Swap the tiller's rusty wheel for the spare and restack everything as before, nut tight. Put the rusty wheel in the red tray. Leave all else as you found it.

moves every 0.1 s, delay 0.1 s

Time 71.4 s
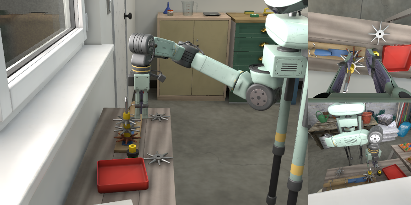C520 R485621562498600499509500400036e532587635

R476500510501500499500
R484507504
R492510501
R498511500500500501500
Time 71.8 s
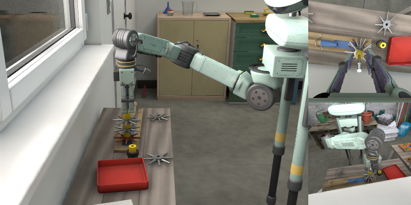C520 R474620567501600500509500400036e530588632

R500511499
R500509500
R500506500
R500503500
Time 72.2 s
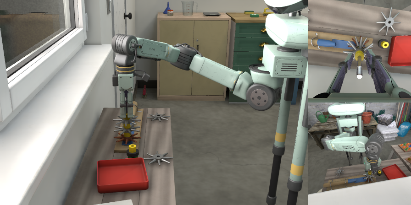C520 R473624567500600500509500400036e529590633

R500502500
hold
R500500500
hold
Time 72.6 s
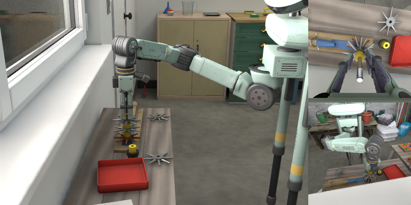C520 R473625567500600500509500400036e529590633

R500499500500500500481
hold
R500500500
hold
hold
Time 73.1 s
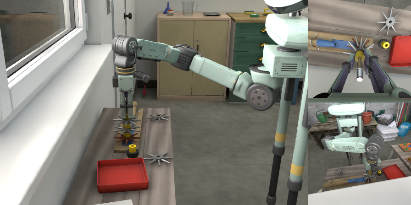C520 R473625567500600500509500400023e529590633

hold
R500499500
R500494500
R500487500
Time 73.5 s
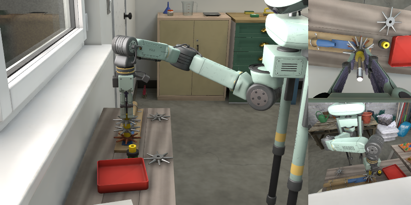C520 R473625567500600500509500400023e529590633

R500478500
R500471500
R501467499
R501467500
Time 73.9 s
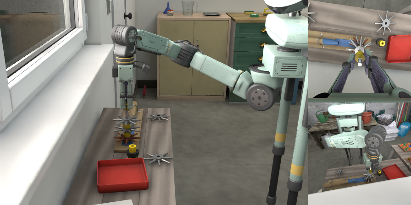C520 R473614567500600500509500400023e530586631

R500469500
R500473499
R504481496
R508492493
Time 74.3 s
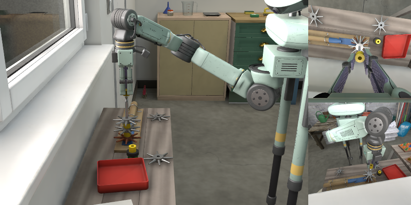C520 R473603567500600500509500400023e531579626

R514507487
R519519480
R524529476
R526535475
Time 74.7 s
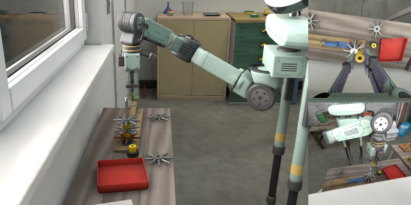C520 R480606560499600500509500400023e531579626

R526539475
R524539476
R524540477
R523541478
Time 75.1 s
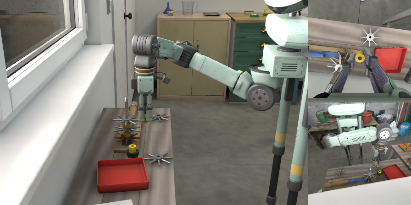C520 R490621550499600500509501400023e528586628

R522542479
R519541481
R514535486
R508528492
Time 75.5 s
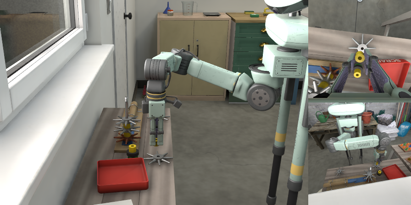C520 R501641540500600500509500400023e525593626

R504520497
R501513499
R500507500
hold
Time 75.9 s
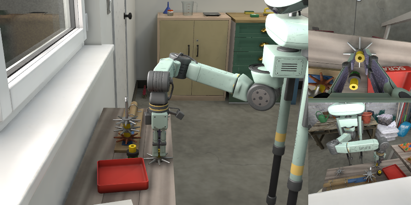C520 R502649538500600500509500400023e524597626

R499501501
hold
hold
hold
R500501500500500500514
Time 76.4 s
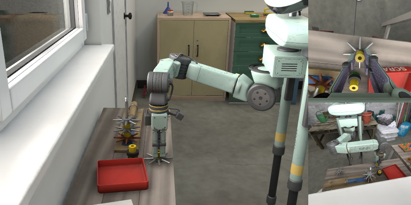C520 R502649538500600500509500400023e524598626

hold
hold
hold
hold
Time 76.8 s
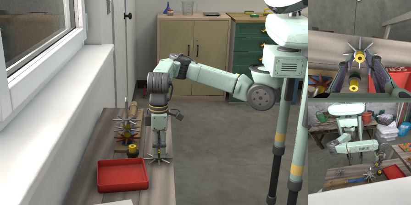C520 R502650539500600500509500400037e524598626

hold
R500498500
R500494500
R500491500
R500488500
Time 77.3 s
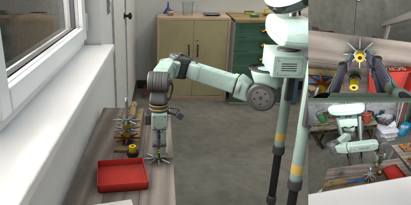C520 R502649539500600500509500400037e524597626

R498483503
R495479508500501501500
R489475517500502502476
R484472526500503503500
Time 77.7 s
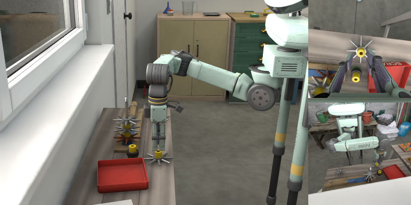C520 R501642540499600500508500400037e525594626

R481471532500504504500
R480473534500504505500
R479477535500504505500
R479483534500504504500
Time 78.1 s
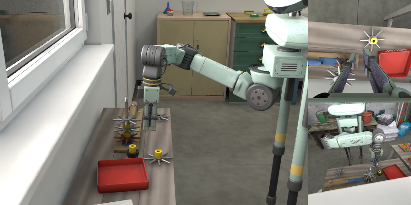C520 R493629553493600500503500400015e531589635

R483492528500503503500
R489503519500502502500
R493511510501501502500
R497513503501501501500
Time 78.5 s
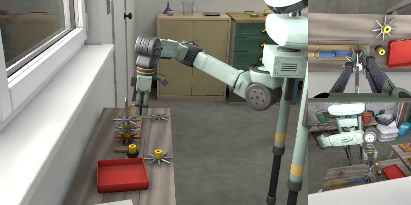C520 R486625566489599499498499400013e536588642

R500511500
R500507500
R500503500
hold
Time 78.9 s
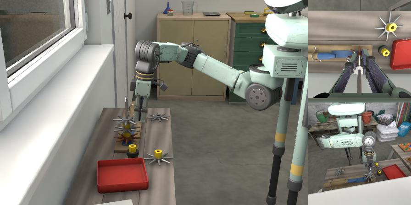C520 R485630566488599500497500400013e536590643

hold
R500500500500500500487
hold
hold
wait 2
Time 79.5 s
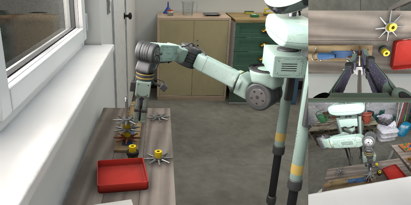C520 R485630566488599500497500400012e536590643

hold
hold
hold
hold
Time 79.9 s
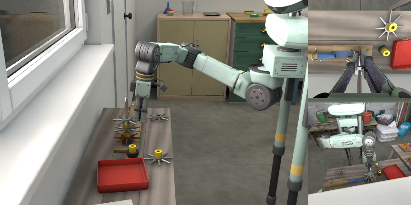C520 R485630566488599500497500400006e536590643

hold
R500497500
R500491500
R500482500
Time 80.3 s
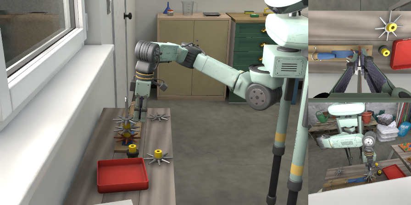C520 R485629567488599500497500400006e536590643

R500473500
R500469500
R500467500
R500468500
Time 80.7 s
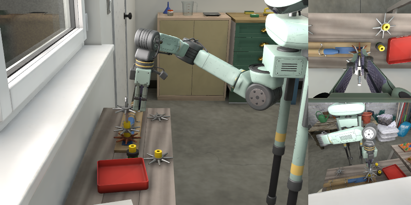C520 R485617567488599500497500400006e536585641

R500468500
R500472500
R500479500
R505485500
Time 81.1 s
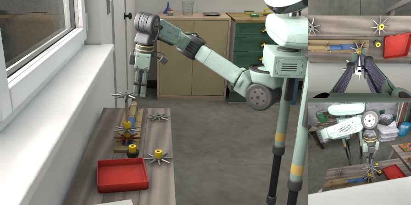C520 R485604567488599500497500400006e537579637

R513488500500499500500
R525493502500498500500
R536501504500497500500
R542513504500496500500
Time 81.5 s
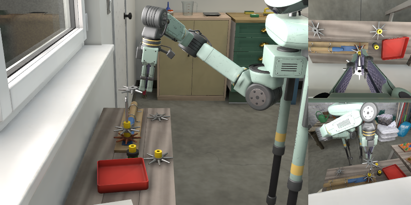C520 R493600567487599500499500400006e539576639

R540528504500495499500
R534541504500496499500
R526548503500497499500
R519552503500497499500
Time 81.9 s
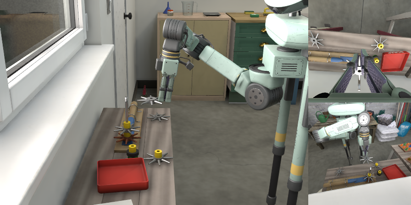C520 R509614568487599500506500400006e544582649

R514554502
R509553501499499500500e502524512
R506552501
R504545501500499500500
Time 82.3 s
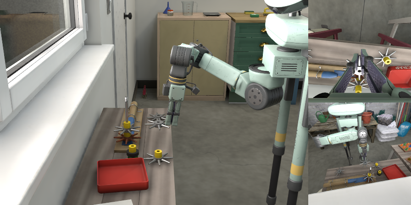C520 R515637569488599499508500400006e545593655

R502537500
R501525500
R500516500
R500509500
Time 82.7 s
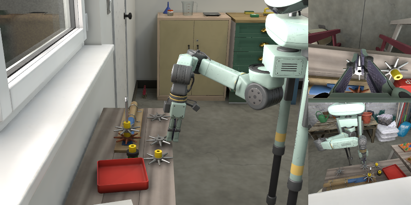C520 R516652569488599499509500400006e545601657

R500505500
hold
hold
hold
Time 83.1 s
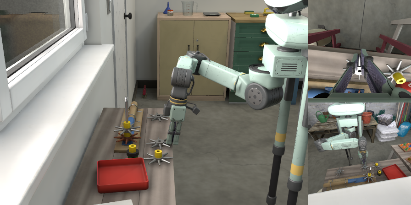C520 R516654569488599499509500400006e545602657

hold
R500500500500500500510
R500500500500500500507
hold
hold
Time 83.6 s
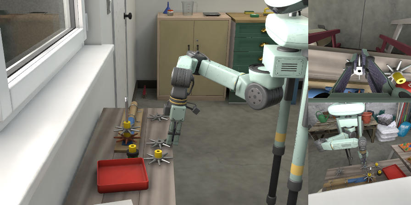C520 R516654569488599499509500400013e545602657

R500499500
R500494500
R498488500
R490479500499500503500
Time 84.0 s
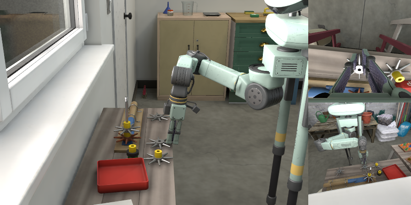C520 R515652569488599499509500400013e545601657

R481472499499500507523
R469467499499500511500
R458465498499500513500
R452468497499500514500
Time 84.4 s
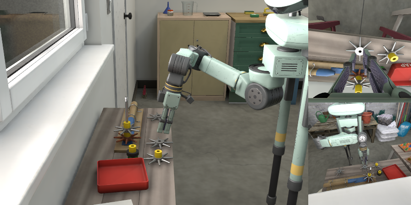C520 R505640569476597497509500400022e545596656

R449473497499500515500
R455485497499500512500
R460495497499500508500
R472504497499500505500
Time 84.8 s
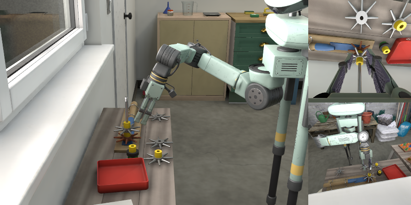C520 R486630568460592497509500400036e543592653

R482508498
R488508499
R492506499500500500500
R495504499
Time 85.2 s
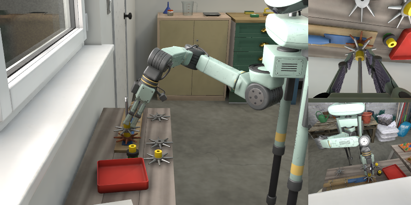C520 R476633567456590496509500400036e541594651

R497503500
hold
hold
hold
R500500500500500500481
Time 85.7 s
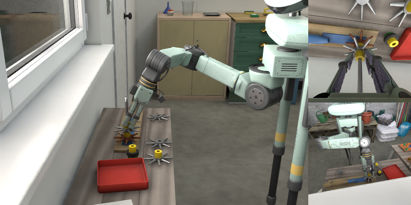C520 R475634567456590496509500400036e540594650

hold
hold
hold
hold
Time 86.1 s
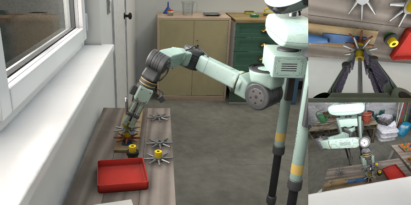C520 R475634567456590496509500400023e540594650

hold
hold
hold
R500496500
R500488500
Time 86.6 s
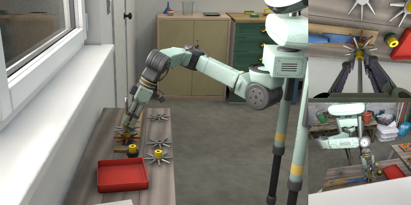C520 R475634567456590496509500400023e540594650

R500478500
R500469500
R500464500e500486493
R500463500
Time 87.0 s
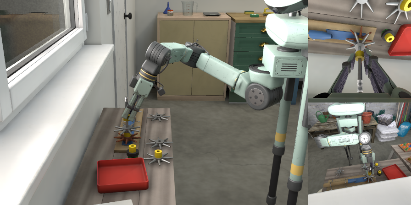C520 R475625567456590496509500400023e541590649

R500463500
R500463500
R500468500
R500474500
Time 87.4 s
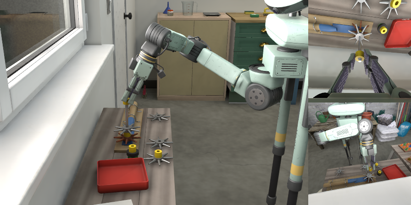C520 R475609567456590496509500400023e541583646

R504483500
R512490501
R520503502
R528519503
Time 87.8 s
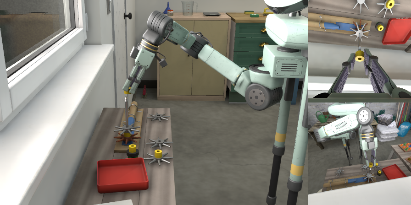C520 R478600567456590496509500400023e542579645

R531533502
R530543502
R529549502
R527550501e504523515
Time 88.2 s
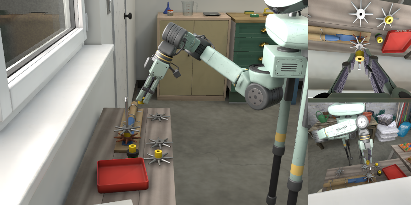C520 R491613568456589496509500400023e547584652

R526550501e502524513
R523549501
R519545501
R513536500
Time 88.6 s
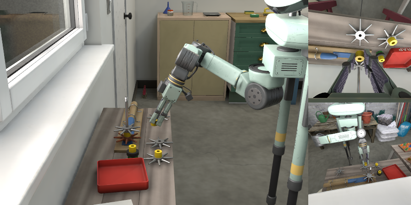C520 R502635569456590496509500400023e548594658

R508526500
R503516500
R501510500
R500505500
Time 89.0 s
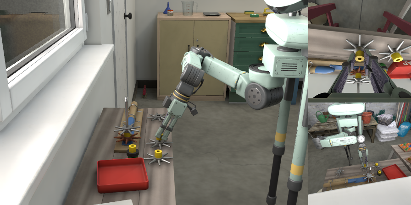C520 R506647568456590496509500400023e548598660

R500502500
hold
hold
hold
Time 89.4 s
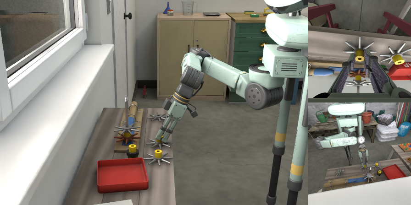C520 R506649568456590496509500400023e548599660

R499500500500500500514
hold
R500500500
hold
hold
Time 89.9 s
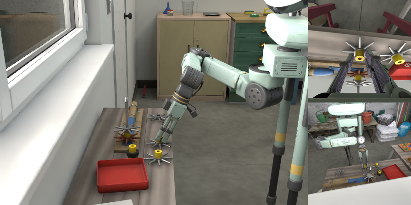C520 R506649569456590496509500400032e548599660

hold
R500496500
R500490500
R496484501500499498500
R490481501501496496500
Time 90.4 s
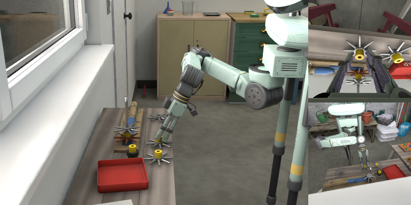C520 R506647568456590496509500400037e549598660

R481479502501493492476
R472479503502489487500
R467482503503487485500
R467487503504487486500e479501479
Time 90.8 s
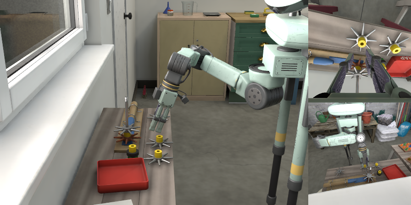C520 R500639569465594494517500401033e547596657

R471493503504489489500
R480502502503493492500
R489507501502496496500
R496511501
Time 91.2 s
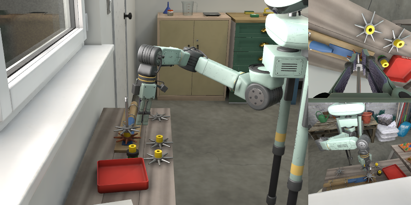C520 R486635571488599494535499406013e538596649

R499510501
R500507500
hold
R500501500
